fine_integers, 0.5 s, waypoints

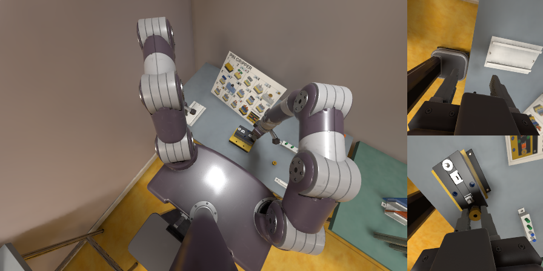R 414 -28 149, 0 0 -100, 95 -31 0, 24. L 264 386 149, 1 0 -100, 100 0 1, 66. Base. Camera -10 35 913, 31 22 -92, 57 -82 0
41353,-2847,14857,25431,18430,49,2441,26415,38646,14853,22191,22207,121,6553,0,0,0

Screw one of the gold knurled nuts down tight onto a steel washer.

41260,-2770,14793,31443,1225,-10,0,26426,38611,14864,22295,22122,67,6553,8,14,0
